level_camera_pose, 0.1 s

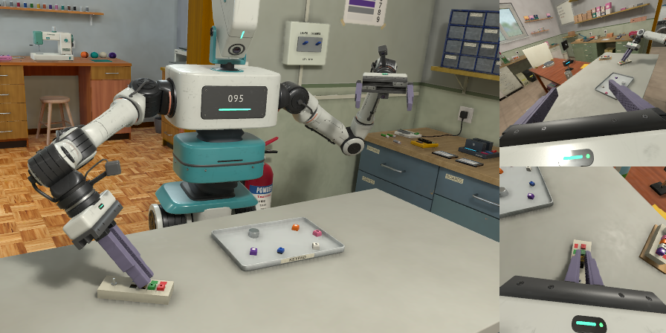R -164 475 775, 63 78 -4, -6 0 -100, 11. L 391 211 1318, -22 30 -93, -97 6 25, 128. Base. Camera 518, 2 30 95, 100 -7 0
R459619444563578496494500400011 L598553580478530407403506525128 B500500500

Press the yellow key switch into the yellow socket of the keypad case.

R459622444562579497494500400000
